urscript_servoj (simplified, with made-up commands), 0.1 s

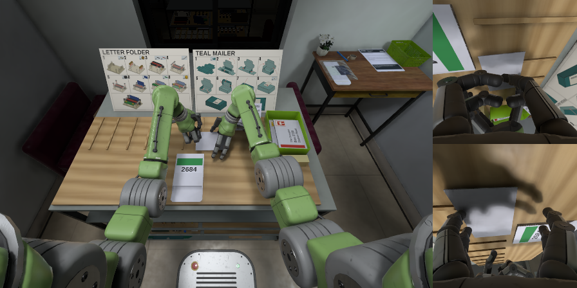R joints -11 21 49 26 64 -120 -128, 580 -1 53, -11 37 -92, -99 -6 10, 126, tips 18 -75 146, 18 74 146, -18 74 147, -18 -74 147. L joints -4 9 48 53 62 -123 -131, 605 80 86, 15 -34 -93, 99 -1 17, 0, tips 0 0 147, 18 -11 108, -18 -11 108, -18 11 108. Torso joints 738. Base. Head 0 55. Camera 105 1 724, 57 0 -82, 0 -100 0
right: servoj([-0.1928, 0.3618, 0.8509, 0.4564, 1.1183, -2.0996, -2.2295])
right: rq_move(0)
right: set_thumb([0.018, -0.075, 0.146])
right: set_index([0.018, 0.074, 0.146])
right: set_middle([-0.018, 0.074, 0.147])
right: set_ring([-0.018, -0.074, 0.147])
left: servoj([-0.0684, 0.1575, 0.8438, 0.9267, 1.0818, -2.1481, -2.2836])
left: rq_move(255)
left: set_thumb([0.000, 0.000, 0.147])
left: set_index([0.018, -0.011, 0.108])
left: set_middle([-0.018, -0.011, 0.108])
left: set_ring([-0.018, 0.011, 0.108])
set_torso([0.738])
set_base([0.000, 0.000, 0.0000])
set_head([0.0006, 0.9593])

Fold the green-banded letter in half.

right: servoj([-0.1924, 0.3691, 0.8104, 0.4530, 1.1038, -2.0712, -2.2560])
right: set_thumb([0.019, -0.073, 0.146])
right: set_middle([-0.018, 0.074, 0.146])
left: servoj([-0.1715, 0.2742, 0.8192, 0.8095, 0.9216, -2.2411, -2.1561])
left: set_thumb([0.000, -0.001, 0.147])
set_base([0.000, 0.000, 0.0004])
